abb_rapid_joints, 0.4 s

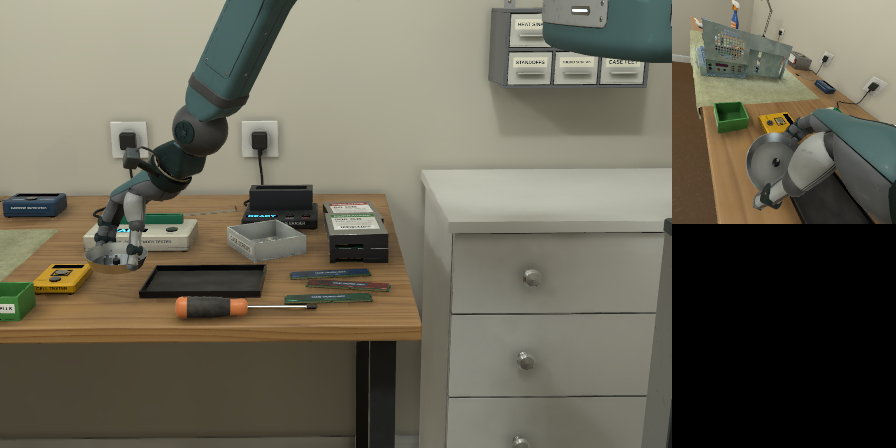R joints 27 87 61 -10 31, 694 -291 83, 27 21 -94, 62 -78 0, 82, tips 15 -5 124, 21 94 125, 4 91 125. Torso joints 835. Camera 378 842 444, -1 -96 -27, -100 1 0
MoveAbsJ [27.1,87.4,61.2,-10.2,31.2], vmax, fine, tool0;
g_MoveTo 82.4;
Set_thumb [14.7,-4.9,124.5];
Set_index [21.3,94.2,125.3];
Set_middle [4.4,90.8,125.4];
Set_torso [834.6];

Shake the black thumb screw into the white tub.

MoveAbsJ [27.4,86.4,62.4,-10.2,31.0], vmax, fine, tool0;
g_MoveTo 67.4;
Set_thumb [16.6,11.1,126.5];
Set_index [21.1,84.6,126.2];
Set_middle [4.4,86.5,125.2];
